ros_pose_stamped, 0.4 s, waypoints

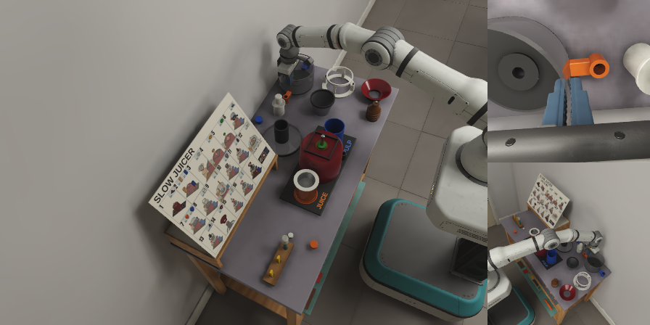R 777 -209 86, 0 0 -100, 3 100 0, 4. Camera 349 774 1177, 33 -43 -84, -89 -45 -12
pose: {position: {x: 0.7773, y: -0.2092, z: 0.0862}, orientation: {x: 0.017, y: 1.000, z: 0.000, w: 0.000}}
gripper: {position: 0.0045}

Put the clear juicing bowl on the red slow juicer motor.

pose: {position: {x: 0.7529, y: -0.1719, z: 0.1962}, orientation: {x: 0.017, y: 1.000, z: -0.001, w: 0.001}}
gripper: {position: 0.0000}
